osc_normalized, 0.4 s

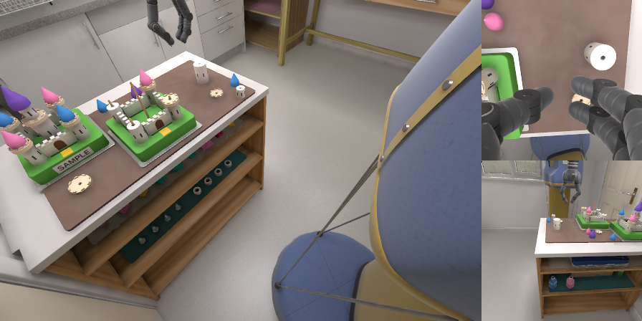R 791 -275 1013, 0 -1 -100, -38 -92 1, 16, tips 0 -20 176, 15 19 178, -15 19 178. Camera 250 279 1305, 32 -52 -79, -89 -45 -6

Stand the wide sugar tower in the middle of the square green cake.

[-0.008, -0.392, -0.380, 0.024, -0.005, -0.046, 0.79, 0.000, 0.000, 0.000, 0.000, 0.000, 0.000, 0.000, 0.000, 0.000]
